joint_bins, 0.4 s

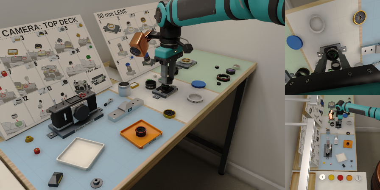R joints 32 18 88 0 75 -31, 710 -405 66, -1 1 -100, 1 100 1, 36. Camera 305 229 419, 56 -67 -49, -77 -64 -1

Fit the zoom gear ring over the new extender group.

128 130 127 128 126 128 61
